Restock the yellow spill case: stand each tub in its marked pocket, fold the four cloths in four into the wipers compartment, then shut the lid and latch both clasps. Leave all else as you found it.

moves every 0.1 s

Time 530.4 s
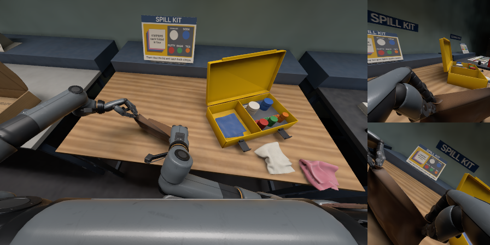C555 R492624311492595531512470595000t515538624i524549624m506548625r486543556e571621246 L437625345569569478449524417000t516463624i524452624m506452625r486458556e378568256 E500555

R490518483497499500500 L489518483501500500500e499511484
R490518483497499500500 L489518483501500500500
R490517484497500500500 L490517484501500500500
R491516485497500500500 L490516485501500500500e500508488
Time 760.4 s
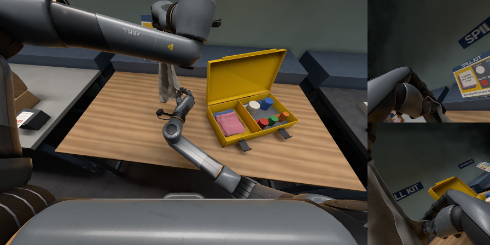C555 R497600363472517594587462533000t517541625i524555626m506553626r486543556e557620256 L484545374472580552545559433000t516462625i524449625m506449626r486457556e423513300 E500555

R506494496495497494500e514499501 L492503500496510494500
R506494496495497494500e514499501 L492502501496510494500
R505494497495497494500e513499502 L491503501496509495500
R505495497495497494500e513498502 L491503501496509495500
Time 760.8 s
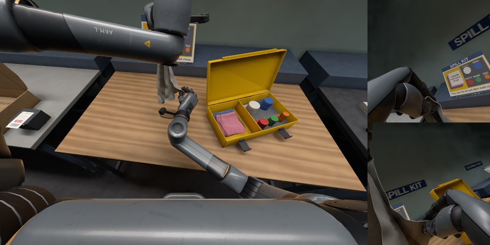C555 R500598361469527591581457540000t517542624i524555626m506553626r486543556e563619257 L481546374486585551539552424000t516462625i524449625m506449626r486457556e413514295 E500555

R506495497495497494500e511499500 L492503502496510494500
R506494496494497494500e508500498 L492503501496509494500
R506494496494497494500 L492503501496509494500
R505494496495497494500 L492502501496510494500
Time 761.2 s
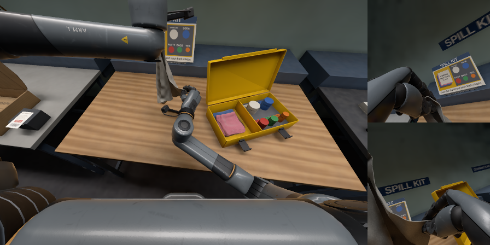C555 R502596360468537587575454547000t517542624i524555626m506553626r486543556e567619256 L478548374501589546532544416000t516462625i524449625m506449626r486457556e404516290 E500555

R506495497495497494500 L492503501496510494500e482502484
R506495497495497494500 L492503502496509494500
R506495497495497494500 L492503502496509494500
R505494497495497494500 L492504501496509494500
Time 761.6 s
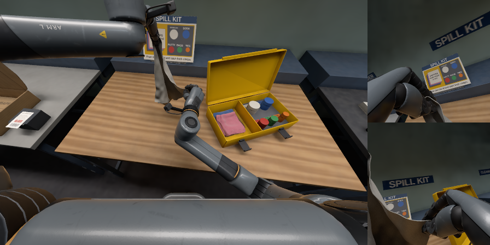C555 R505594358468546583568451554000t517542624i524555626m506553626r486543556e570619256 L475549375515591540523536410000t516462625i524449625m506449626r486457556e397518283 E500555

R505494496495497494500 L492503501496509495500
R504494496494497494500 L492503502496510495500
R504495496494497494500 L492505502496510494500
R504494497495497494500 L492506502496509494500
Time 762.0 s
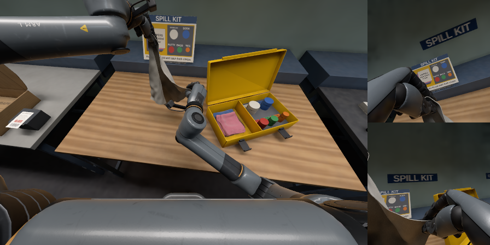C555 R506592357468555577562450561000t517542624i524555626m506553626r486543556e571618256 L473550375526591533514530406000t516462625i524449625m506449626r486457556e392520278 E500555

R504494497495497494500 L492507502496509494500
R503494496495497493500 L493508502496510494500
R502494496495497493500 L494510502496510494500
R502494496494497494500 L494511502496509494500
